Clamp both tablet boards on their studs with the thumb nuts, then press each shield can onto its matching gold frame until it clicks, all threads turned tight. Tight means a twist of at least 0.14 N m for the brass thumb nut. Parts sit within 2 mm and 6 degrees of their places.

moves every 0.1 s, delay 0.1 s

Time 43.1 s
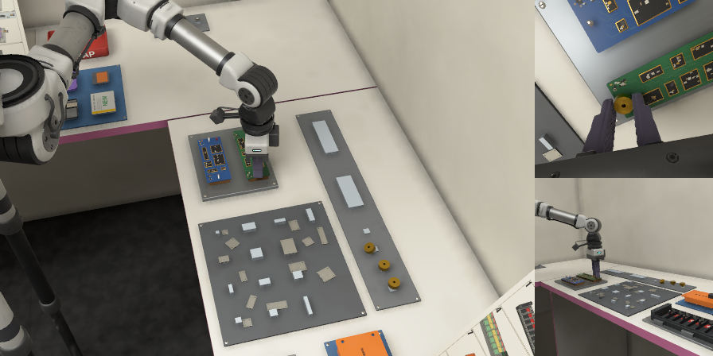C547 R489748486500600500503500600021e413661525

hold
R500500500500500500510
R500500500500500500509
hold
hold
R500501500500498500500
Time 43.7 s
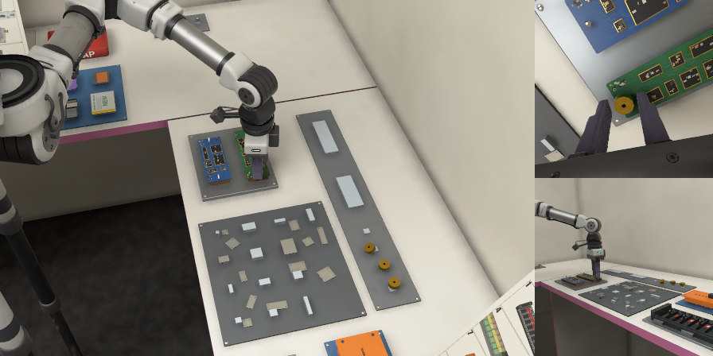C547 R489748486500600500504500600030e413661525

R500501500500488500500e499505501
R500500500500475500500
R500500500500459500500
R500500500500448500500
R500500500500443500500
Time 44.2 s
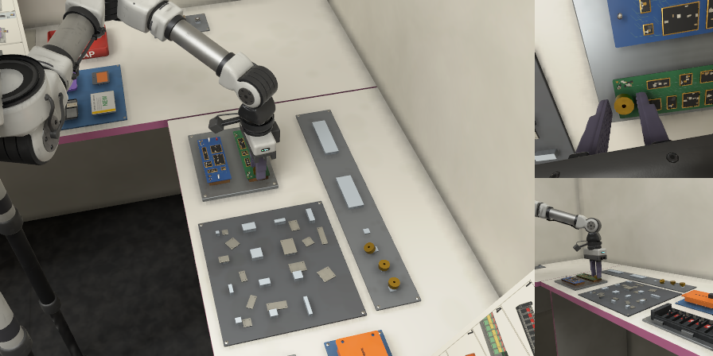C547 R489749486500600500451500587030e413662526

R500499500500443500500
R500500500500442500500
R500500500500442500500
R500500500500442500500
R500500500500442500500
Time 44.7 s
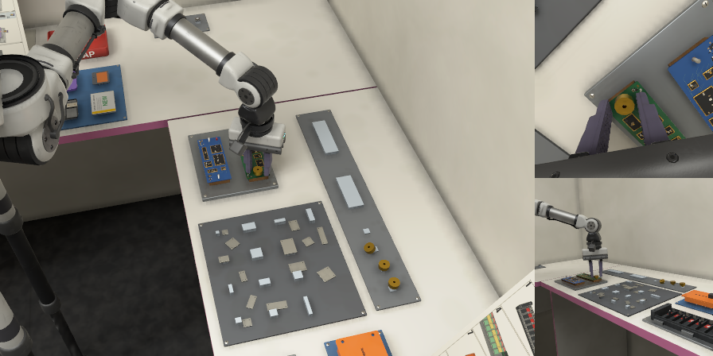C547 R489749486500600500400500502030e413660525

R499500500500442500500
R499500500500442500500
R500500500500442500500
R500500500500442500500
R500500500500442500500
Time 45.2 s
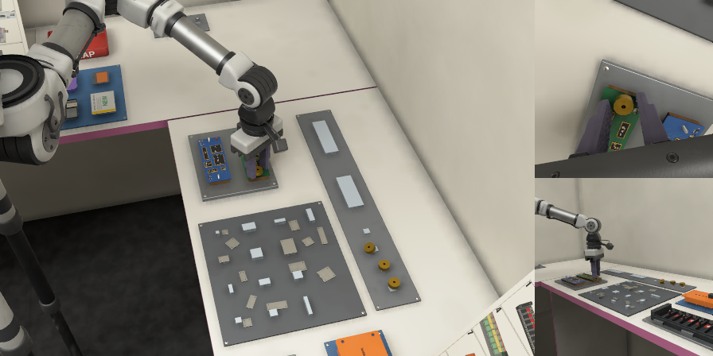C547 R489749486500600500448500415030e414658525

R500500500500442500500
R500500500500442500500
R500500500500442500500
R500500500500442500500
R500500500500442500500
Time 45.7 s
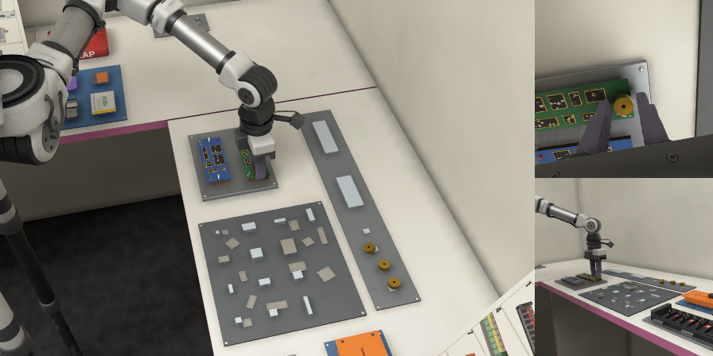C547 R489749486500600500538500408030e414656524

R500500500500442500500
R500500500500443500500
R500500500500443500500
R500500500500442501500e503497498
R500500500500442501500
